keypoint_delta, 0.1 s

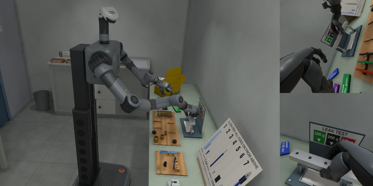R 393 786 1402, 12 89 45, 99 -9 -9, 27, tips 16 25 123, 25 68 125, 6 68 124, -13 42 57. L 264 749 1659, 53 85 7, -70 39 60, 34, tips 17 -12 111, 27 -81 113, 6 -44 75, -13 -41 67. Base. Camera 897, 2 41 91, 100 -4 0

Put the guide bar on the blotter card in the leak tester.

R500499499515499499486502502t502520495i499491498m500490497r500499500 L500500500496501503502498497t500500500i500500500m500500500r500500500 B500500500
